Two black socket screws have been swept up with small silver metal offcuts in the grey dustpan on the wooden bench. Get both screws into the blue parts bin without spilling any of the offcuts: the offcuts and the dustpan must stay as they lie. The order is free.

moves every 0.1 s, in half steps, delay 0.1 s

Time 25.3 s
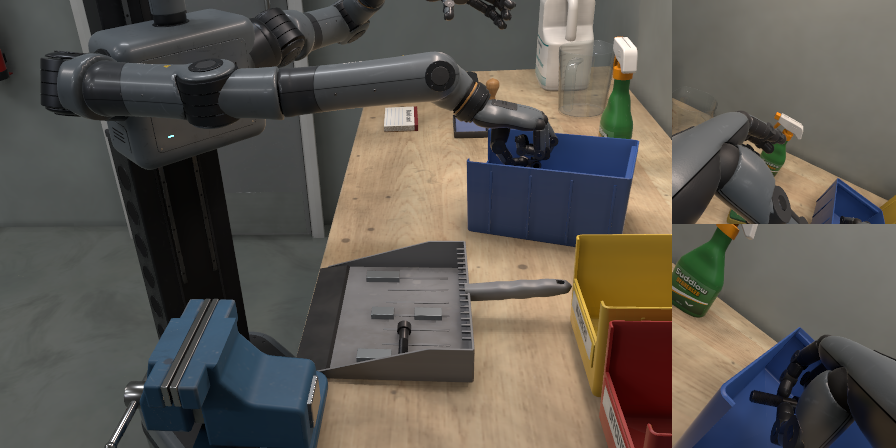C528 R570618496529595491593470479000t517534607i525554609m506545564r487542557e445575497 L557564556525547415405494469096t517513622i529394623m506393625r482393621e498585663

R500560500
R500548500
R500536500
R500524502t501504498r500501499
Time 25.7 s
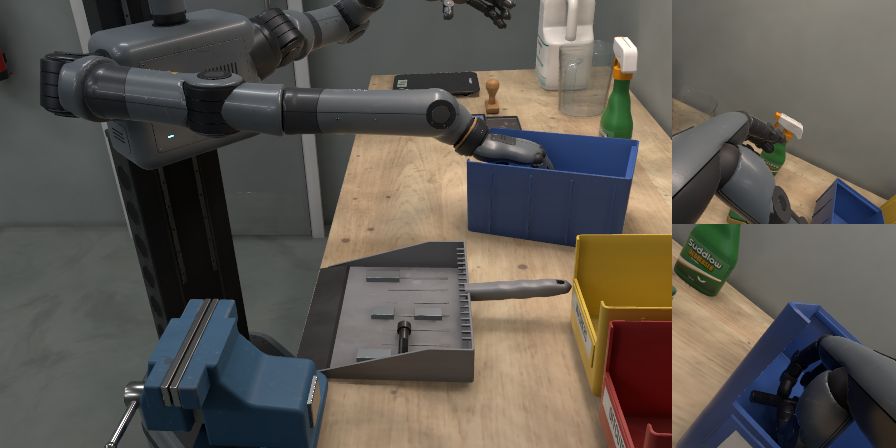C528 R570628495529595492593469479000t517534607i525554609m506545564r487542557e445579498 L557564556525547415405494469096t517513622i529394623m506393625r482393621e498585663

R498514500t500502500i500498499
Rt500499500i500501500r500499500
Rt500499500r500499501
Rt500498500i500502500
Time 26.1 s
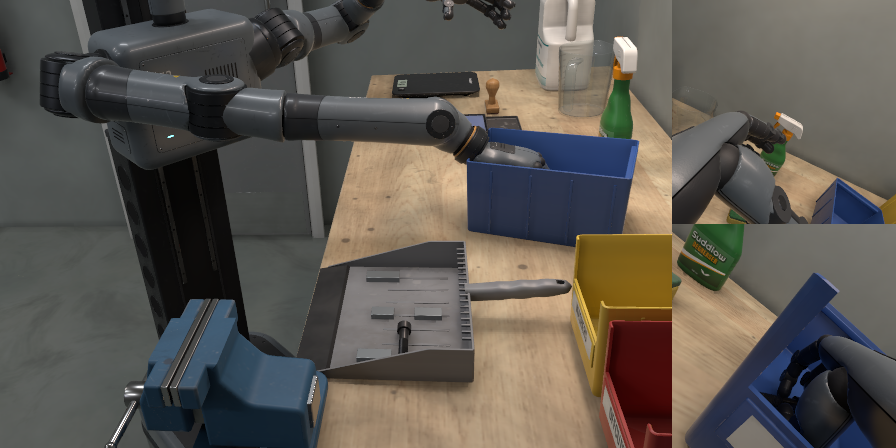C528 R570631496530595492593469479000t517533607i525555609m506545564r487542557e445581499 L557564556525547415405494469096t517513622i529394623m506393625r482393621e498585663

Rt500496500i500506500m500500502r500500502
Rt500491501i501511500m500499505r500499505
Rt500494501i501509500m500498507r500499505
Rt500497500m500499508r500499506
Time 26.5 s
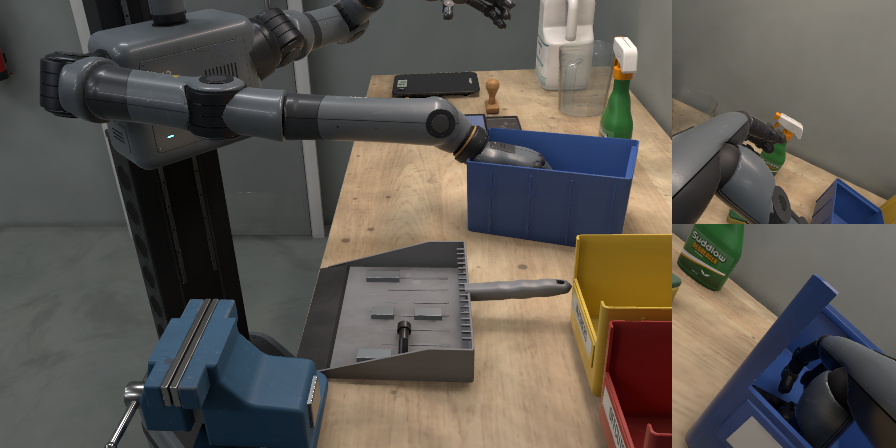C528 R570631496530595492593469479011t517526608i526564609m506544568r487541561e445581499 L557564556525547415405494469096t517513622i529394623m506393625r482393621e498585663

Rr500499505
Rm500500504
Rm500500502r500500502
hold
hold
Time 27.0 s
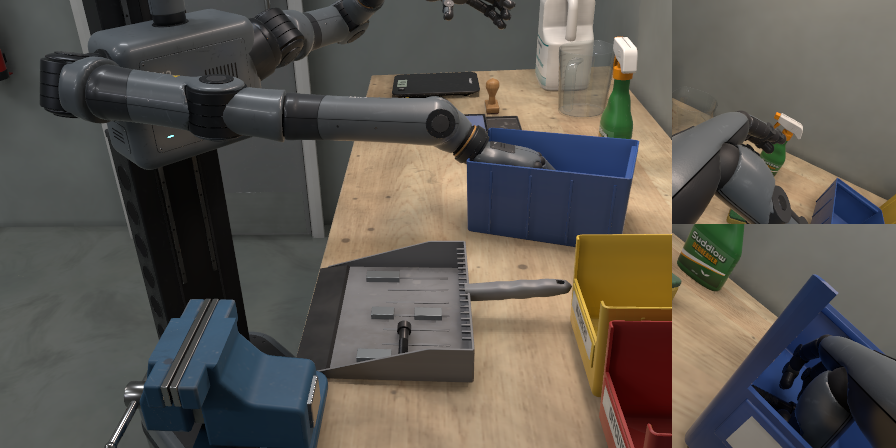C528 R570631496530595492593469479011t517527608i526566609m506543574r487540566e445581499 L557564556525547415405494469096t517513622i529394623m506393625r482393621e498585663

R500482500
R500462500
R498440500
R498424502498500498500e493452484 Le500500502
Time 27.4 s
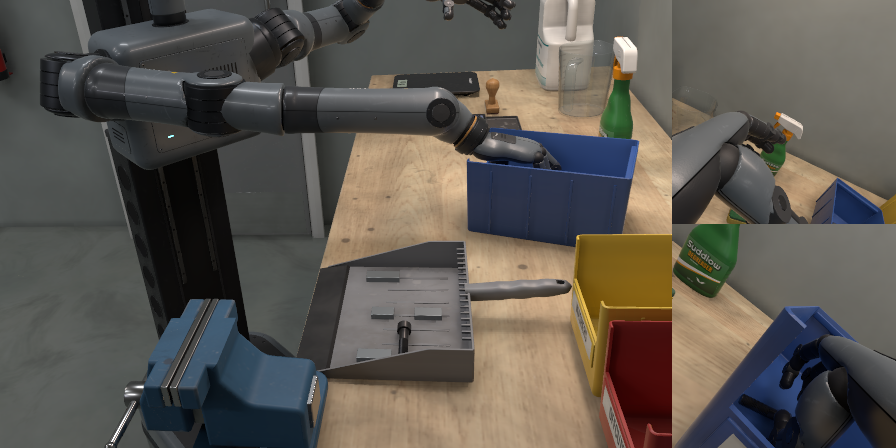C528 R570623496530595492593469479011t517527608i526566609m506543574r487540566e445577497 L557564556525547415405494469096t517513622i529394623m506393625r482393621e498585663

R496408501492500490500
R494402501488502481500
R488400497485504476500
R480404489486504472500
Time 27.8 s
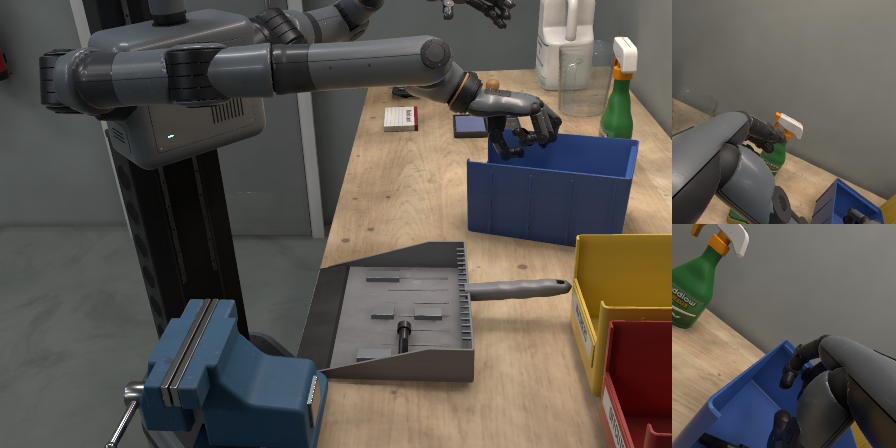C528 R569602495542589483587455480011t517527608i526566609m506543574r487540566e441561491 L557564556525547415405494469096t517513622i529394623m506393625r482393621e498585663

R465428465490504471500
R448452439496506472500
R438478422503506478500
R435494417508506483500
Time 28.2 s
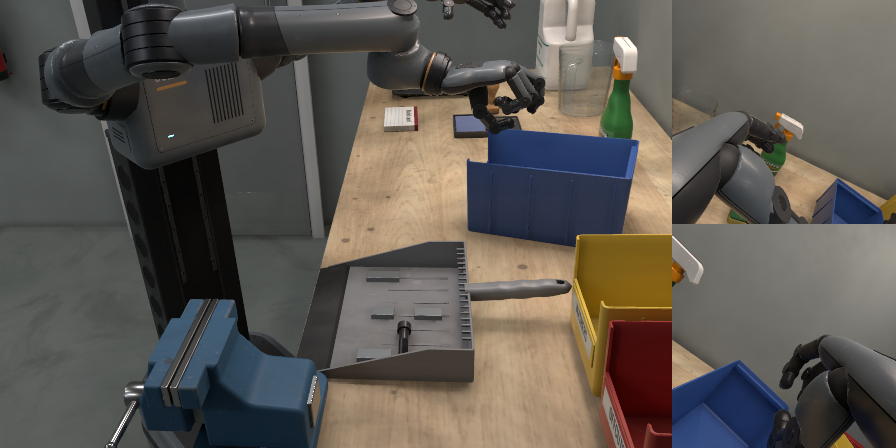C528 R559589484558578478576438479011t517527608i526566609m506543574r487540566e428550479 L557564556525547415405494469096t517513622i529394623m506393625r482393621e498585663

R437500416508508492500e432514437
R439500418507510497500e438516449
R439502416504514501500e441506462
R439502416502514502500
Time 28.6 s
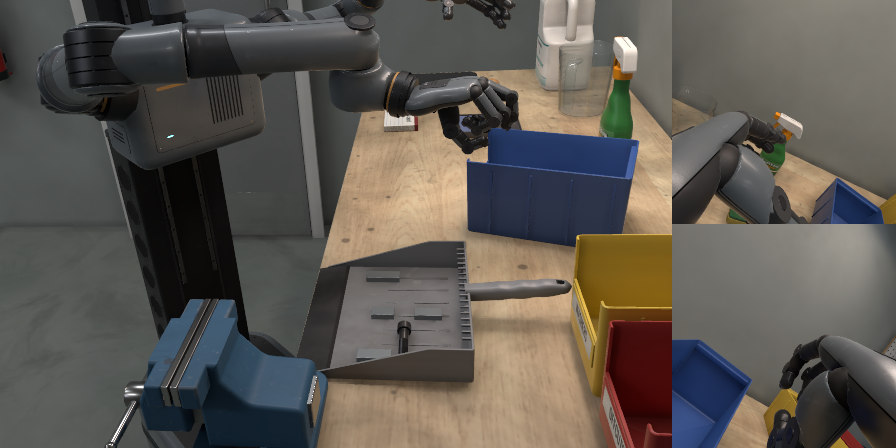C528 R545589465560577477571436471011t517527608i526566609m506543574r487540566e413552467 L557564556525547415405494469096t517513622i529394623m506393625r482393621e498585663

R439500418500514502500
R439502418500514502500
R439506418499516504500
R441512419499516504500
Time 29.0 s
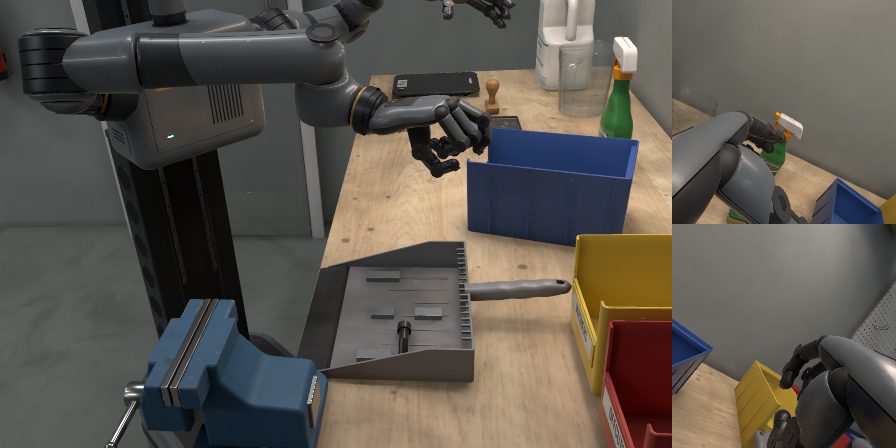C528 R532590446556577470568437463011t517527608i526566609m506543574r487540566e401551462 L557564556525547415405494469096t517513622i529394623m506393625r482393621e498585663

R444524422501514513500
R449534427505514522500
R457538437510512527500
R463540445511512531500
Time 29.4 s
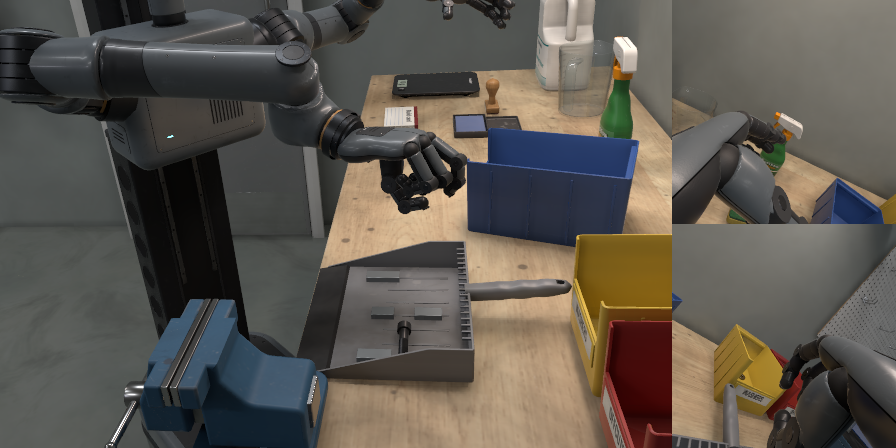C528 R521596431544584467571445455011t517527608i526566609m506543574r487540566e396550461 L557564556525547415405494469096t517513622i529394623m506393625r482393621e498585663

R468536450511510533500
R468536452513508534500
R468538452514508530500
R468540450514508530500
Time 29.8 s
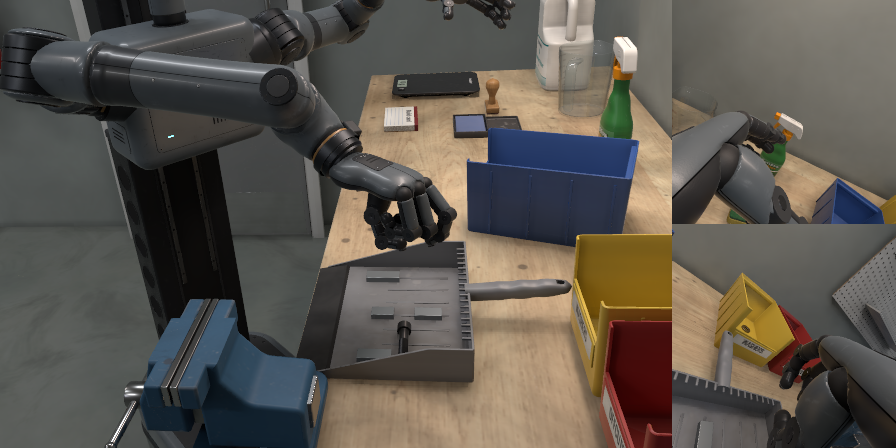C528 R513605420519594473578469446011t517527608i526566609m506543574r487540566e398551461 L557564556525547415405494469096t517513622i529394623m506393625r482393621e498585663

R470538452513506525500
R472534459512502521500
R477528466507502514500
R481522473504502509500
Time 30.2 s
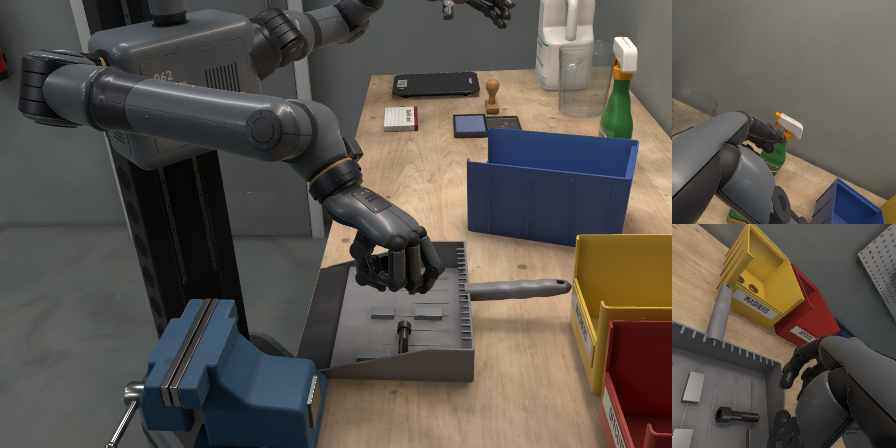C528 R506613410501598482580489441011t517527608i526566609m506543574r487540566e403558461 L557564556525547415405494469096t517513622i529394623m506393625r482393621e498585663

R489510485
hold
hold
hold
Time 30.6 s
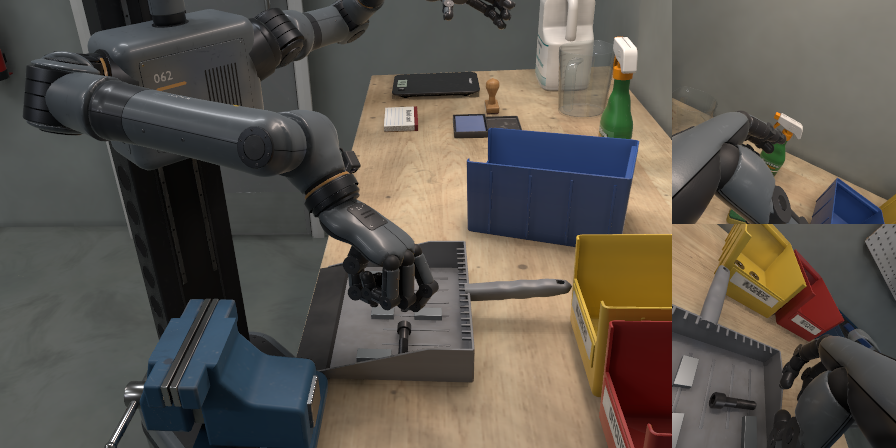C528 R504615407498599483580491440011t517527608i526566609m506543574r487540566e403560461 L557564556525547415405494469096t517513622i529394623m506393625r482393621e498585663

R506512508
R513526515500496502500
R520540521500492502500
R522546521500492502500
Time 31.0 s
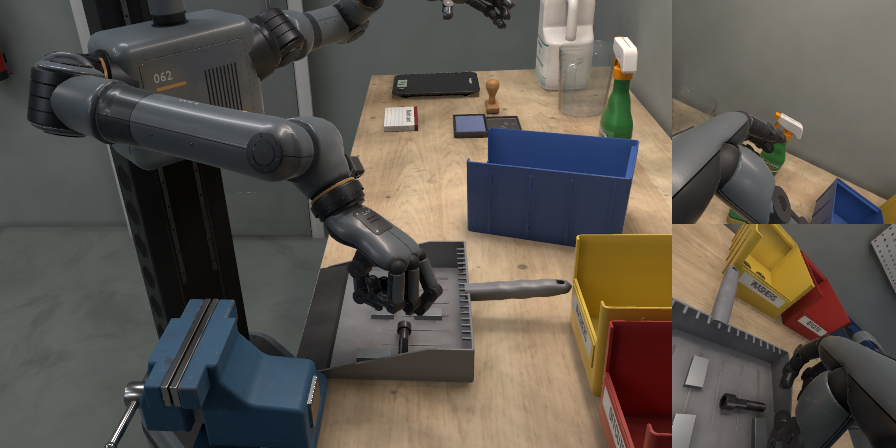C528 R507620410498598483582492443011t517527608i526566609m506543574r487540566e405562461 L557564556525547415405494469096t517513622i529394623m506393625r482393621e498585663

R514548518502494500500
R506542508
R501536504500498500500
R500528502
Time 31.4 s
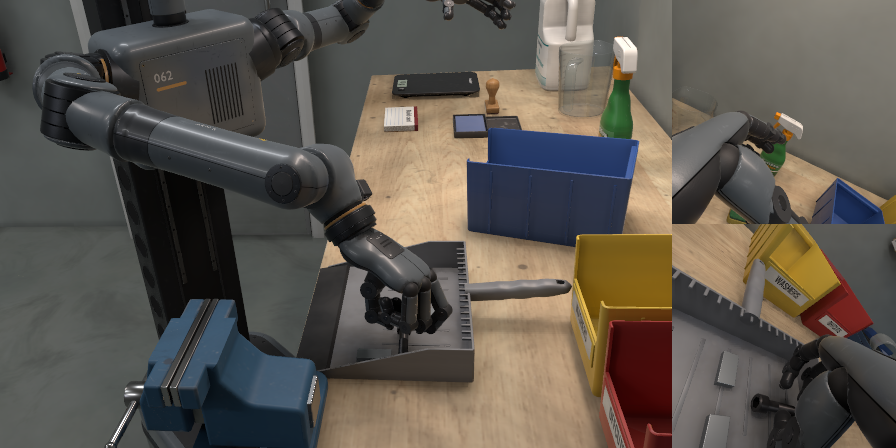C528 R509630413498599483583493445011t517527608i526566609m506543574r487540566e408567461 L557564556525547415405494469096t517513622i529394623m506393625r482393621e498585663

R500520500
R500512500
R500506500
hold
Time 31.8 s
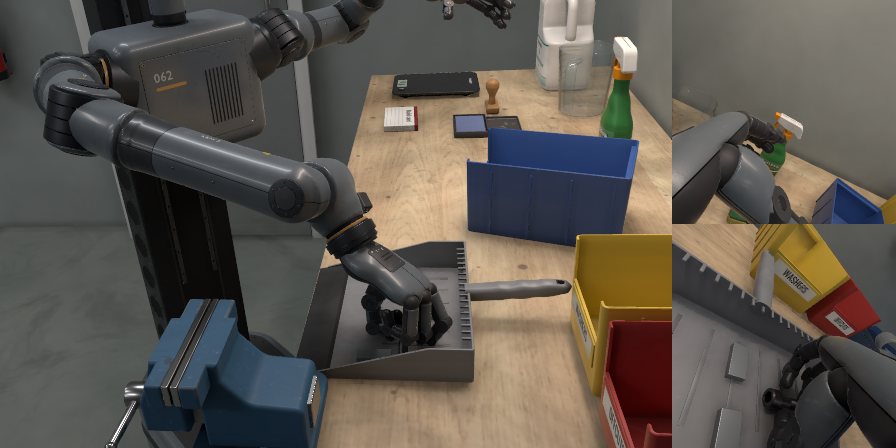C528 R509633413498599483584493445011t517527608i526566609m506543574r487540566e408568461 L557564556525547415405494469096t517513622i529394623m506393625r482393621e498585663

hold
Rt500503500i500497500
Rt500505500i499495500
hold
Ri499495500
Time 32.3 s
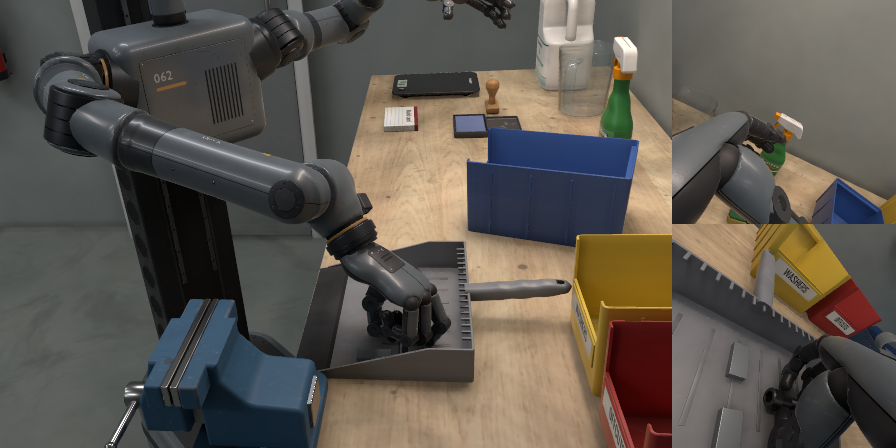C528 R509633413498599483584493445006t517530608i525562609m506543574r487540566e408568461 L557564556525547415405494469096t517513622i529394623m506393625r482393621e498585663

Ri499495500
Rt500501500i499495500
Rt500502500i499495500
Rt500503500
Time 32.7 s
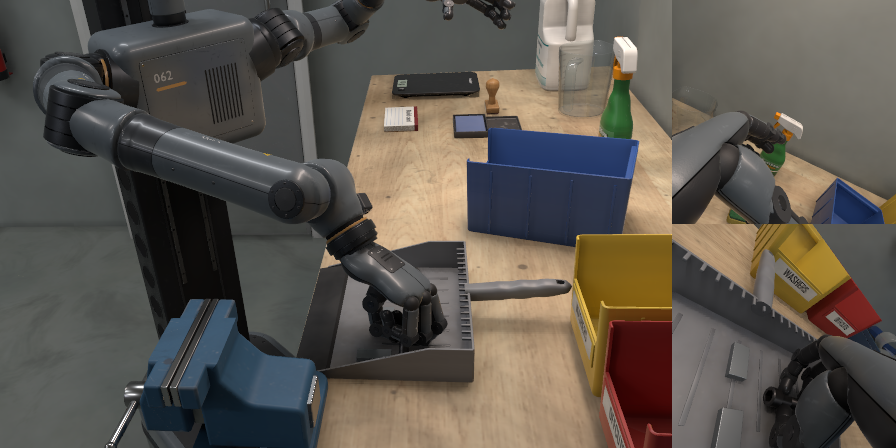C528 R509633413498599483584493446002t517532608i525557609m506543574r487540566e408568461 L557564556525547415405494469096t517513622i529394623m506393625r482393621e498585663

Rt500500499i500499499
Rt501502498i500497497m500500499r500500499
Rt501504497i500495496m500500497r500500497
Rt501506498
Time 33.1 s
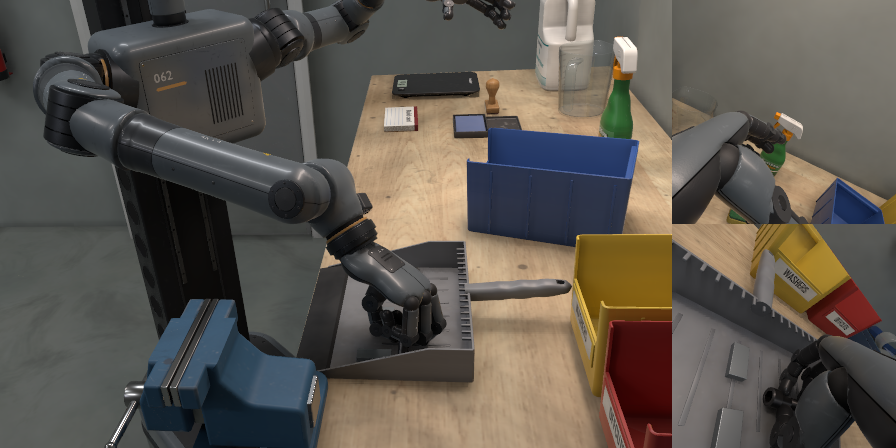C528 R509633413498599483584493445000t517533607i525555608m506544573r487540565e408568461 L557564556525547415405494469096t517513622i529394623m506393625r482393621e498585663

R500498500t501506498i500494497m500500497r500500497
R500490500i500495498m500500497r500500497
R500482500m500500497r500500497
R500472500m500500497r500500497
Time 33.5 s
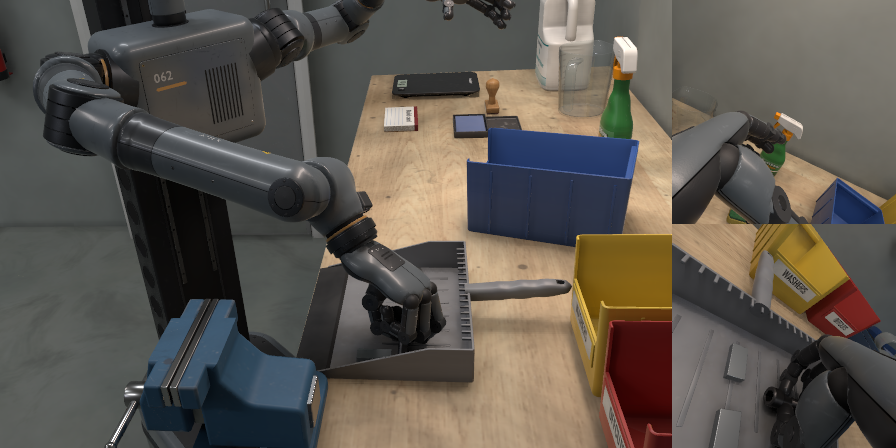C528 R509631413498598483584493446000t517533607i525555609m506544569r487540562e408568461 L557564556525547415405494469096t517513622i529394623m506393625r482393621e498585663

R500464500t501506498i499494497m500500497r500500497
R500452500
R500444500m500500497r500501498
R498446500
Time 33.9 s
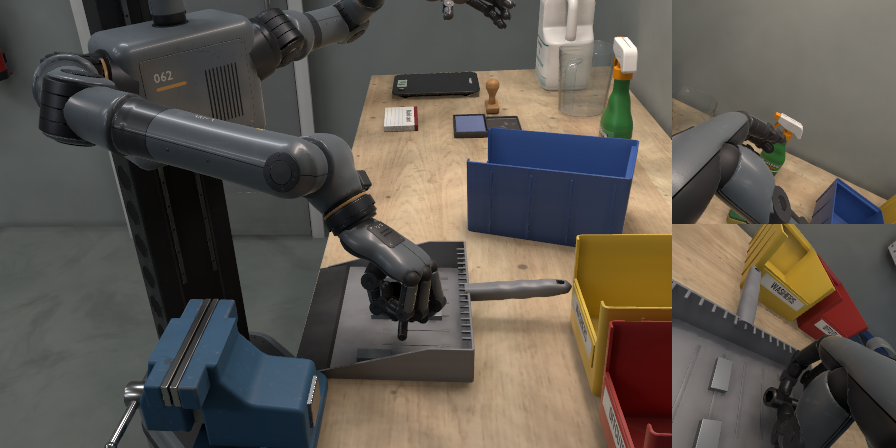C528 R509621413498598483583492445000t517534607i525554609m506544566r487540559e407563461 L557564556525547415405494469096t517513622i529394623m506393625r482393621e498585663

R500456502
R500474500m500501498r500501499
R500490500
hold
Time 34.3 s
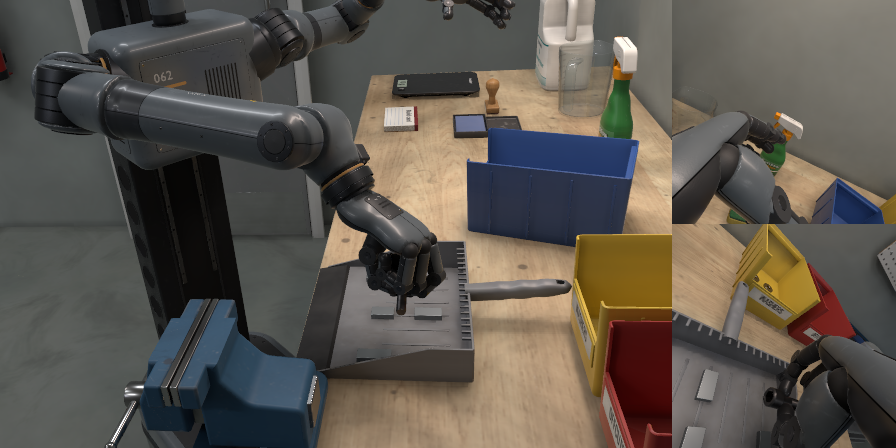C528 R509615413498599483584493446000t517534607i525554609m506544564r487542557e406561462 L557564556525547415405494469096t517513622i529394623m506393625r482393621e498585663

hold
R509488512497500495500
R520476529494500488500
R528464541492496482500
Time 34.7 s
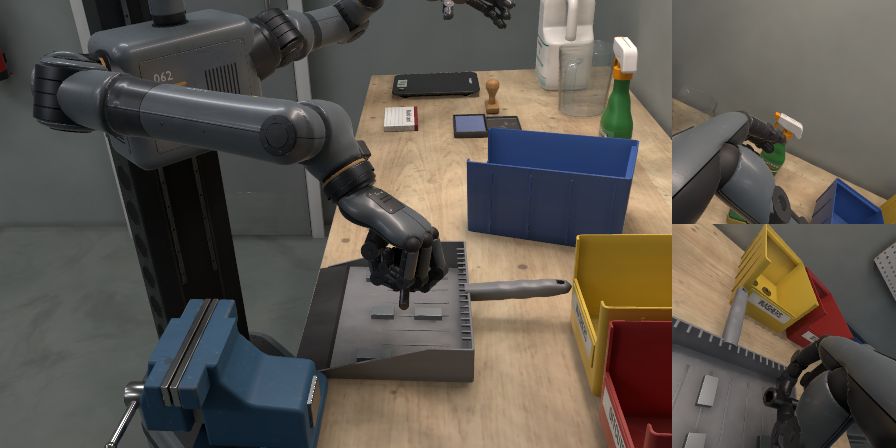C528 R512613416502598481583488446000t517534607i525554609m506545563r487542557e406559462 L557564556525547415405494469096t517513622i529394623m506393625r482393621e498585663

R534456551487494475500
R534454551486492470500e483460504
R532460548488490471500
R530462548489490469500
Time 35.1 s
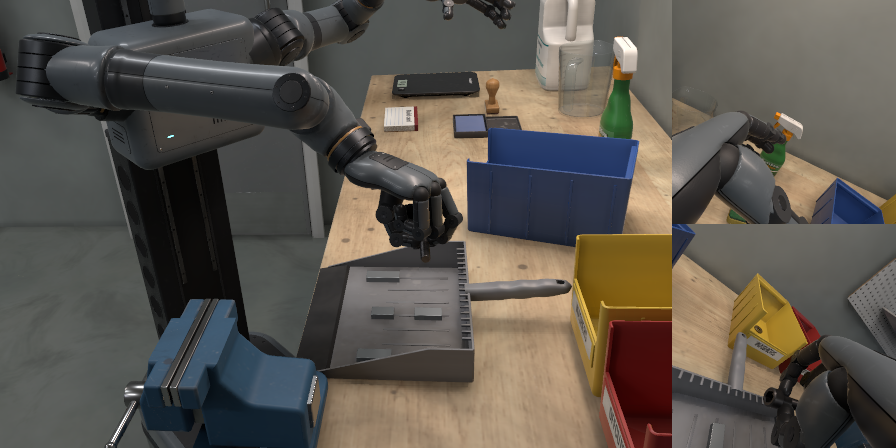C528 R519604425521594473582468452000t517534607i525554609m506545563r487542557e403553462 L557564556525547415405494469096t517513622i529394623m506393625r482393621e498585663

R530466548489490469500
R534468549491488469500
R539470554491488469500
R547478564493486476500
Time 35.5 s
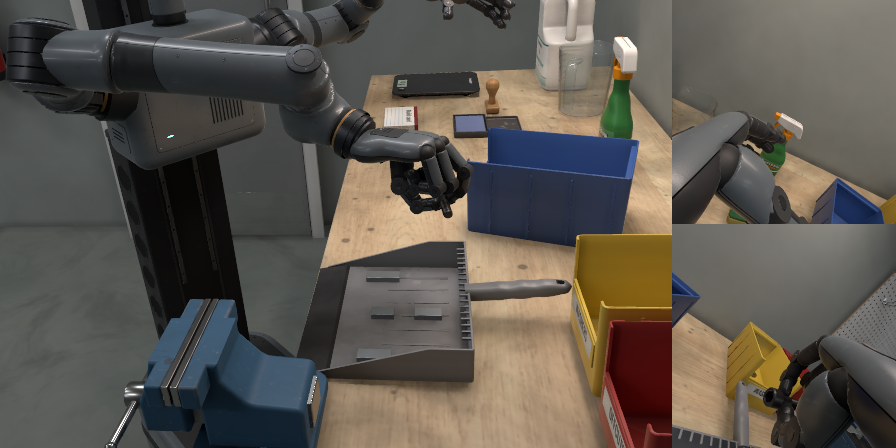C528 R527596436545584469575446462000t517534607i525554609m506545563r487542557e400548463 L557564556525547415405494469096t517513622i529394623m506393625r482393621e498585663

R557486573496484483500
R562494578495486493500
R562496578495488503500
R564496580491490512500
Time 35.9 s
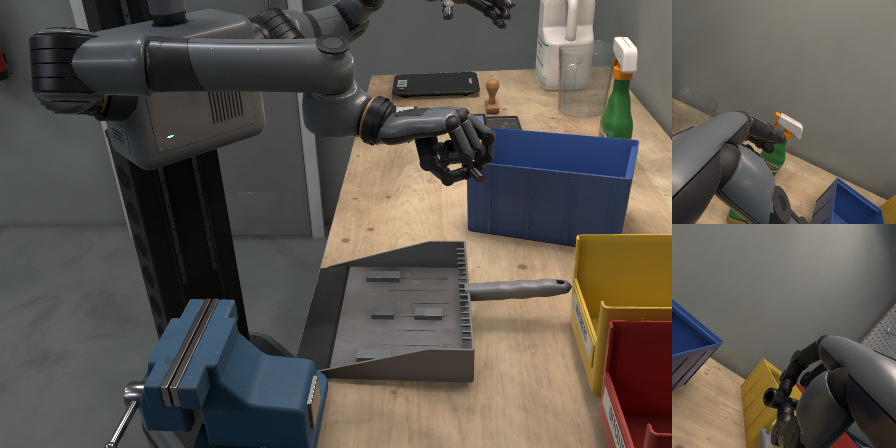C528 R539593452556578472573438472000t517534607i525554609m506545563r487542557e407552464 L557564556525547416405494469096t517513622i529394623m506393625r482393621e498585663

R562498580487494522500
R559498575483496529500
R558498569481498530500
R558506569483500529500
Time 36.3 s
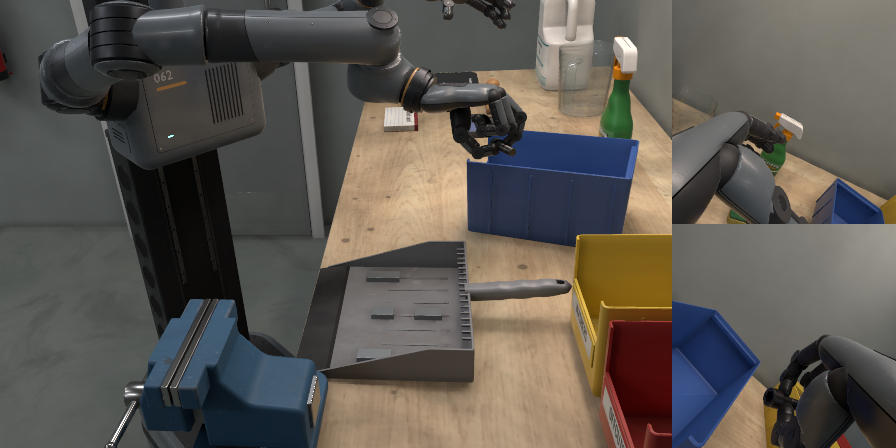C528 R553593469543584465584449482000t517534607i525554609m506545563r487542557e423547476 L557564556525547416405494469096t517513622i529394623m506393625r482393621e498585663

R555520566485502529500
R544550549486502526500
R530578531490500518500
R515586514496500509500
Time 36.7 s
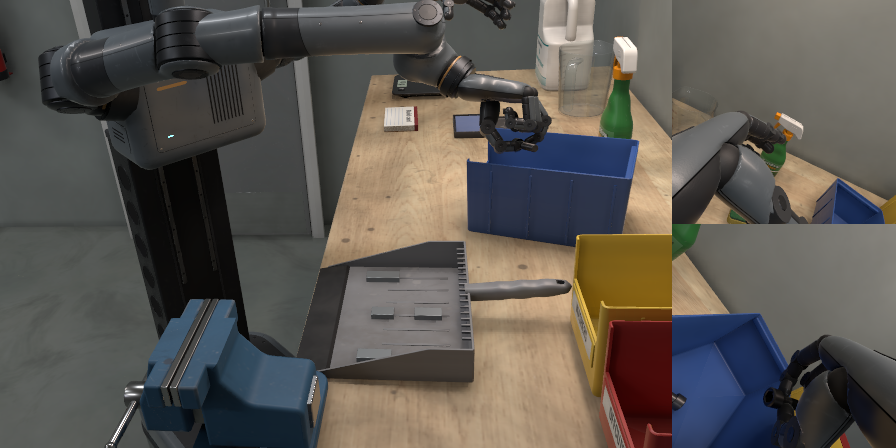C528 R563604482523586455594468486000t517534607i525554609m506545563r487542557e442557496 L557564557525547415405494469096t517513622i529394623m506393625r482393621e498585663

R506584501
R501576496498500500500
R500564500
R500554502e504536499
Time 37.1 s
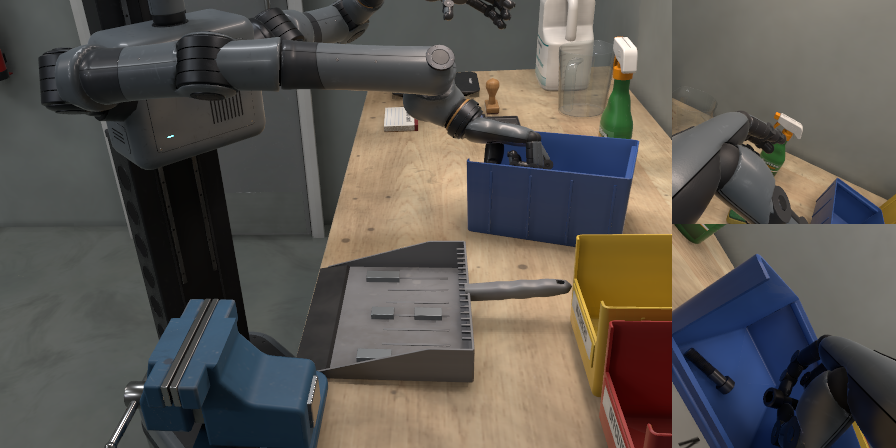C528 R564621482521586454594469486000t517534607i525554609m506545563r487542557e445566499 L557564556525547415405494469096t517513622i529394623m506393625r482393621e498585663

R500544500e501536496
R500534498e502528500
R500524500t502505499i500496498r500501499e498522500
R500512502t501502499i500498499r500501500e500510500
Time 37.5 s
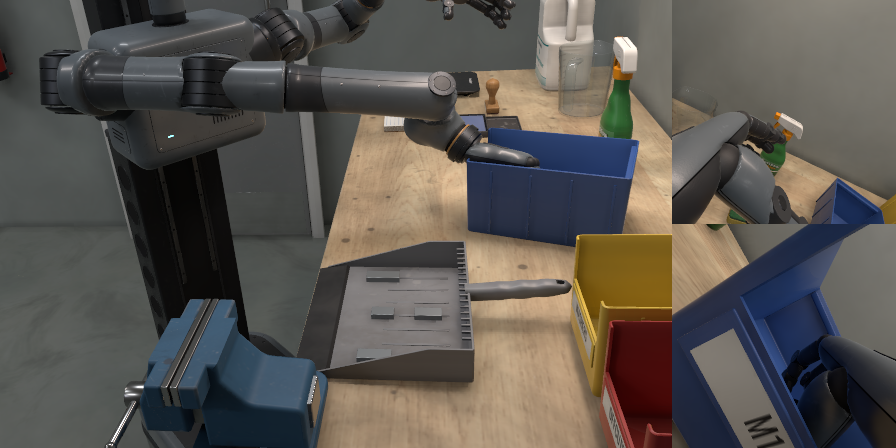C528 R564629482522586454594469486000t517534607i525554609m506545563r487542557e445571499 L557564556525547415405494469096t517513622i529394623m506393625r482393621e498585663

Rt500499500i500501500r500499500 Le502506498
Rt500499500i500501500r500499501
Rt500498500i500502500
Rt500498500i500502500
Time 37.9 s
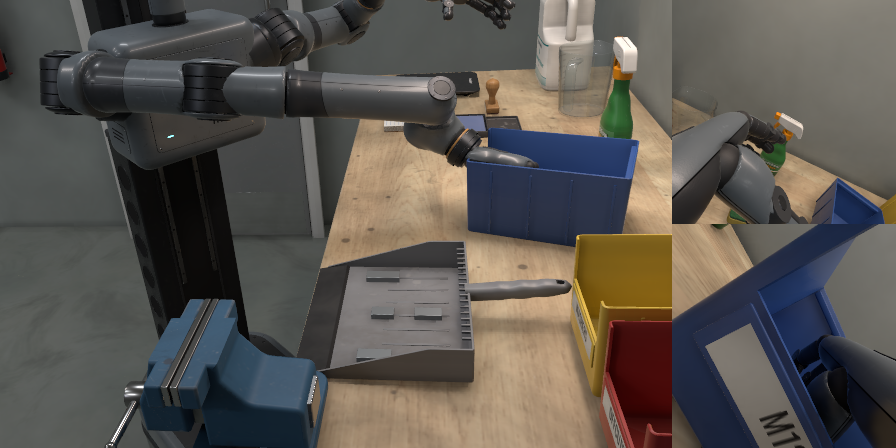C528 R564630482522586454594469486002t517532607i525556609m506545563r487542557e445573498 L557564556525547415405494469096t517513622i529394623m506393625r482393621e498585663

Rt500493501i501509500m500499505r500499504
Rt500494501i501509500m500500506r500499505
Rt501497500m500501507r500499505
Rm500500506r500499505
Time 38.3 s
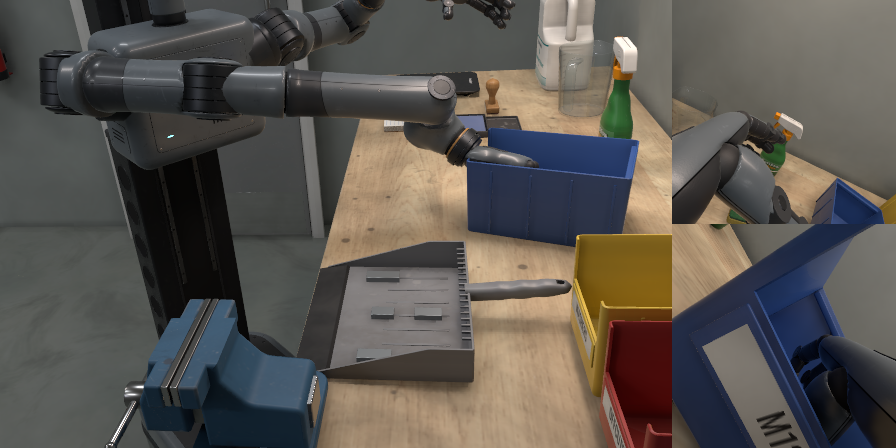C528 R564630483522586454594469486012t517526608i526565609m506544569r487541562e445573498 L557564556525547415405494469096t517513622i529394623m506393625r482393621e498585663

Rm500500505r500500504
Rm500499504r500500503
Rr500500502
hold
hold
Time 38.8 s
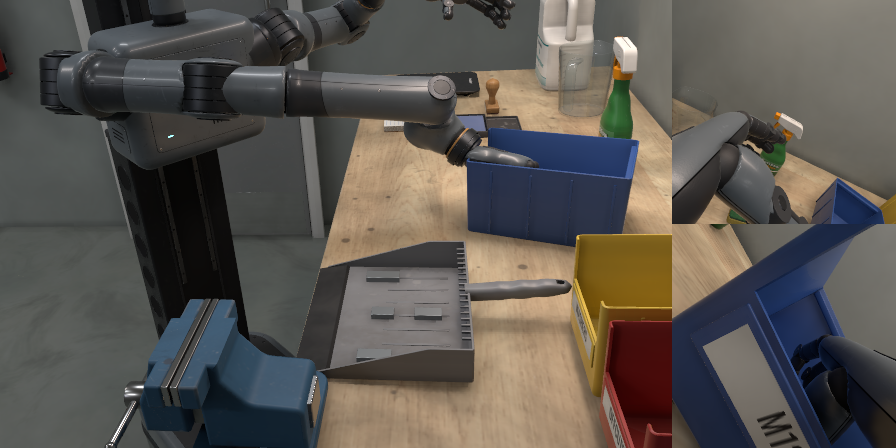C528 R564630483522586454594469486011t518527608i526566609m506544575r487540567e445573498 L557564556525547415405494469096t517513622i529394623m506393625r482393621e498585663

R498486500
R498470500
R496450499
R494430501
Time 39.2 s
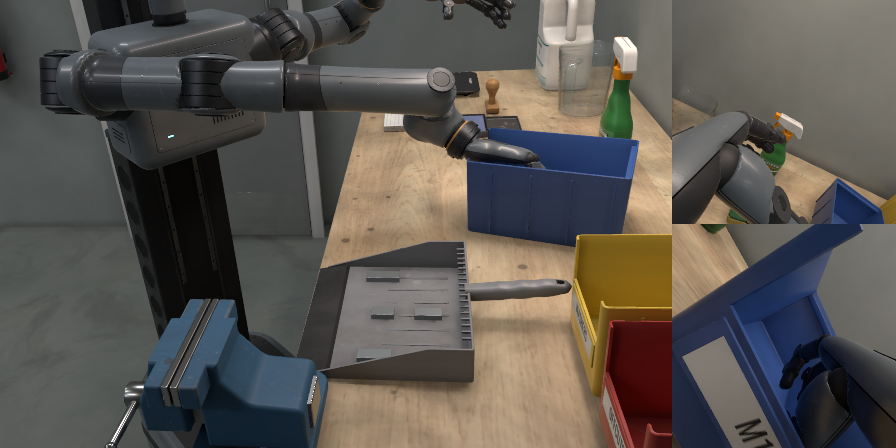C528 R564624482522586454594469486011t518527608i526566609m506544575r487540567e445569497 L557564556525547415405494469096t517513622i529394623m506393625r482393621e498585663

R493408503
R489398502502500498500t500497500i500503500
R483398502508496492500t500493500i501507500
R477400501512494482500t500498500i500502500
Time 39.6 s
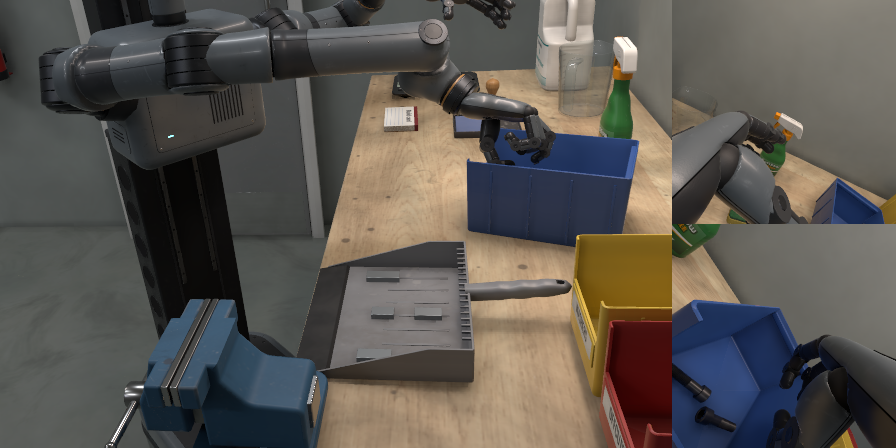C528 R562605483523586455594467486013t518526608i526567609m506544575r487540567e442561494 L557564556525547415405494469096t517513622i529394623m506393625r482393621e498585663

R465412500516492475500t500494500i501506500
R454428506519490471500t500498500i500502500e428466430
R442444509521490470500t500492501i501508500
R434454512521490470500t500498500i500502500
